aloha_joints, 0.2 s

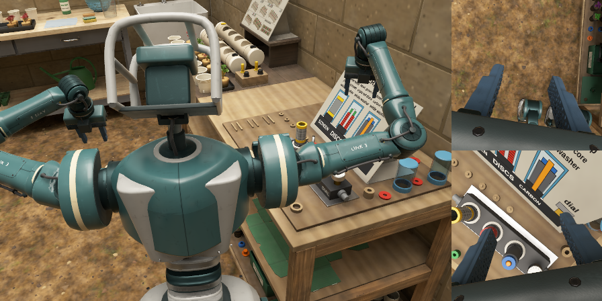R joints 141 86 -105 89 -97 107 25, 389 -570 315, 31 -15 -94, -44 -90 0, 72. L joints 118 69 -95 126 -87 90 57, 406 272 235, 34 0 -94, 0 -100 0, 51. Torso joints 333. Base. Camera -638 -37 834, 83 -8 -55, -12 -99 -4
[2.053, 1.203, -1.660, 2.197, -1.511, 1.576, 0.993, 0.46, 2.456, 1.504, -1.840, 1.562, -1.689, 1.873, 0.442, 0.66, 0.333, 0.000, 0.000, 0.000]

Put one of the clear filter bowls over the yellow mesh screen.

[2.054, 1.203, -1.660, 2.197, -1.511, 1.577, 0.993, 0.46, 2.466, 1.533, -1.786, 1.422, -1.812, 1.920, 0.332, 0.66, 0.333, 0.000, 0.000, 0.000]
